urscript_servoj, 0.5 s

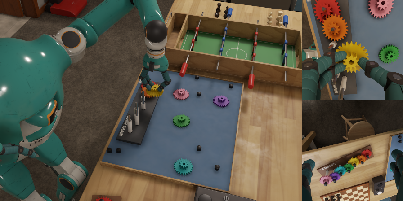R joints 124 110 -54 134 130 -91 -38, 334 -250 251, 16 23 -96, -17 96 20, 126, tips 0 -75 146, 12 74 147, -12 74 147. L joints 89 107 -46 128 -70 91 56, 380 336 125, 0 0 -100, 99 14 0, 20, tips 0 18 145, 12 -18 146, -12 -19 146. Torso joints 364. Base. Camera 855 -462 952, -38 61 -70, 85 53 0
servoj([2.1702, 1.9262, -0.9365, 2.3312, 2.2645, -1.5850, -0.6654]) # right
rq_move(0) # right
set_thumb([0.000, -0.075, 0.146]) # right
set_index([0.012, 0.074, 0.147]) # right
set_middle([-0.012, 0.074, 0.147]) # right
servoj([1.5475, 1.8733, -0.8060, 2.2398, -1.2239, 1.5828, 0.9815]) # left
rq_move(215) # left
set_thumb([0.000, 0.018, 0.145]) # left
set_index([0.012, -0.018, 0.146]) # left
set_middle([-0.012, -0.019, 0.146]) # left
set_torso([0.364])
set_base([0.000, 0.000, 0.0000])

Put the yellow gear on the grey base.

servoj([2.1744, 1.9238, -0.9329, 2.3292, 2.2662, -1.5901, -0.6620]) # right
servoj([1.6051, 2.0513, -0.9164, 2.4171, -1.1703, 1.4627, 0.9954]) # left
rq_move(245) # left
set_thumb([0.000, 0.013, 0.144]) # left
set_index([0.012, -0.013, 0.145]) # left
set_middle([-0.012, -0.016, 0.146]) # left
set_torso([0.363])
set_base([0.000, 0.000, 0.0001])
